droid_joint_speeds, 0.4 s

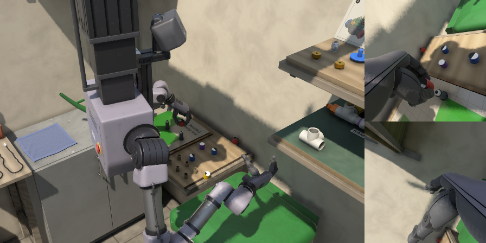R joints -12 26 134 56 -27 82, 479 -197 371, 36 91 21, 93 -32 -19, 96, tips 15 -12 123, 26 105 124, 5 106 125, -16 106 122, -40 102 103. L joints -15 58 114 57 -51 -4, 433 438 142, 0 0 -100, -92 39 0, 20, tips 17 -30 124, 22 -64 125, 5 -66 125, -12 -43 56, -28 -41 51. Torso joints 589. Base. Camera -276 -1206 1385, 33 76 -57, 92 -40 0

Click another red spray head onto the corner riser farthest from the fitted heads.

[0.00, 0.00, 0.00, 0.00, 0.00, 0.00, 0.00, 0.000, 0.000, 0.000, 0.000, 0.000, 0.000, 0.000, 0.000, 0.000, 0.000, 0.000, 0.000, 0.000, 0.000, 0.000, 0.05, -0.26, -0.16, -0.08, -0.04, -0.20, 0.96, 0.000, 0.000, 0.000, 0.000, 0.000, 0.000, 0.000, 0.000, 0.000, 0.000, 0.000, 0.000, 0.000, 0.000, 0.000, 0.000, 0.000, 0.000, 0.000]
